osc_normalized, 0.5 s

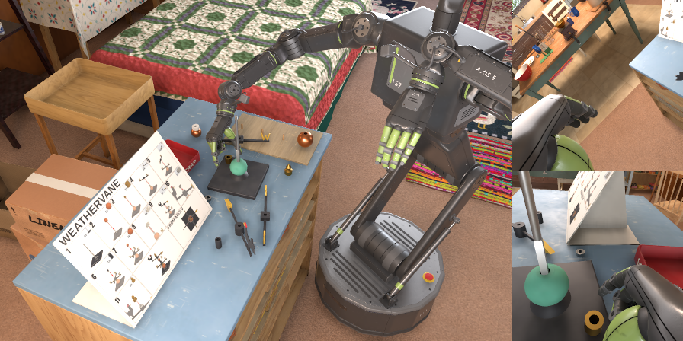R 499 -349 34, -4 50 -86, 99 11 2, 54, tips 15 0 125, 15 94 126, 6 44 70, -10 42 62, -22 40 56. L 383 178 390, 0 0 -100, -95 -31 0, 96, tips 15 12 123, 21 -106 124, 4 -106 125, -13 -107 122, -28 -104 102. Base. Camera 1077 639 1059, -42 -59 -69, -81 58 -1

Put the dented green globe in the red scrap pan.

[0.006, -0.024, 0.152, 0.002, 0.002, -0.028, -0.19, 0.000, 0.000, 0.000, 0.000, 0.000, 0.000, 0.000, -0.003, 0.010, 0.001, -0.007, 0.017, 0.004, -0.002, 0.010, 0.000, 0.000, 0.000, 0.000, 0.000, 0.000, -1.00, 0.000, 0.000, 0.000, 0.000, 0.000, 0.000, 0.000, 0.000, 0.000, 0.000, 0.000, 0.000, 0.000, 0.000, 0.000, 0.000, 0.000, 0.000]
